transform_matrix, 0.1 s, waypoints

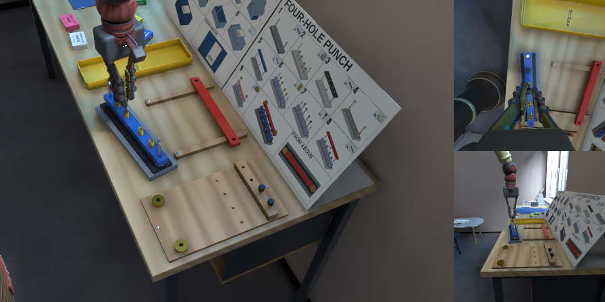R 536 363 117, 0 0 -100, 99 10 0, 11. Camera 264 -408 869, 39 52 -76, 85 -51 9
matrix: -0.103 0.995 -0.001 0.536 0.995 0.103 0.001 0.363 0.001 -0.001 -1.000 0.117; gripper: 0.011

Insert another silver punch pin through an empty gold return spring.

matrix: -0.093 0.996 -0.002 0.536 0.996 0.093 -0.002 0.363 -0.001 -0.002 -1.000 0.107; gripper: 0.006
